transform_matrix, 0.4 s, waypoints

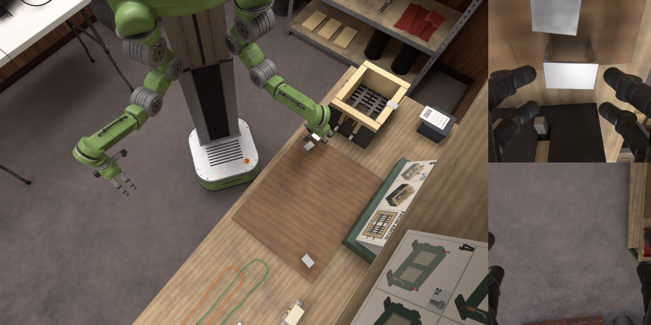R 374 -463 156, 0 0 -100, 89 46 0, 126, tips 18 -74 147, 18 74 147, -18 74 147, -18 -74 147. L 373 422 64, -15 27 -95, -89 -46 1, 58, tips 18 37 146, 18 -37 146, -18 -37 147, -18 37 147. Base. Camera 943 -63 1305, -39 8 -92, 28 96 -3
right matrix: -0.465 0.885 0.003 0.374 0.885 0.465 -0.001 -0.463 -0.002 0.002 -1.000 0.156; gripper: 0.126; thumb: 0.018 -0.074 0.147; index: 0.018 0.074 0.147; middle: -0.018 0.074 0.147; ring: -0.018 -0.074 0.147
left matrix: 0.439 -0.886 -0.148 0.373 -0.843 -0.464 0.272 0.422 -0.309 0.005 -0.951 0.064; gripper: 0.058; thumb: 0.018 0.037 0.146; index: 0.018 -0.037 0.146; middle: -0.018 -0.037 0.147; ring: -0.018 0.037 0.147
base: 0.000 0.000 0.000

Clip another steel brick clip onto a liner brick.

right matrix: -0.465 0.885 0.003 0.374 0.885 0.465 -0.002 -0.463 -0.004 0.002 -1.000 0.156
left matrix: 0.440 -0.886 -0.145 0.373 -0.843 -0.463 0.273 0.422 -0.309 0.002 -0.951 0.059; gripper: 0.053; thumb: 0.019 0.032 0.146; index: 0.018 -0.032 0.147; middle: -0.018 -0.038 0.147
